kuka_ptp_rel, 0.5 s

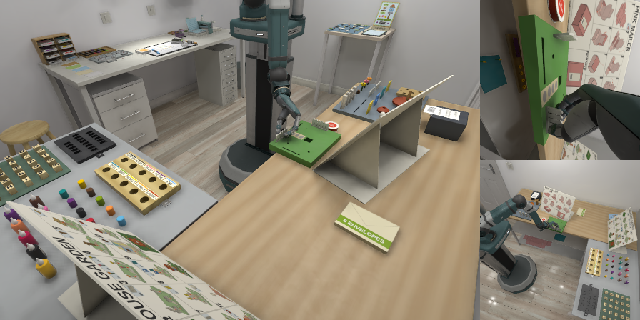R joints -49 66 101 -45 -62, 488 455 847, 75 5 -66, -6 100 0, 14, tips 15 32 125, 24 61 126, 7 62 126. Torso joints 749. Base. Camera 1212 846 1357, -60 -50 -62, -63 78 -2

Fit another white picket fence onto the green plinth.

PTP_REL {A1 0.28, A2 -5.52, A3 3.94, A4 1.54, A5 1.33}
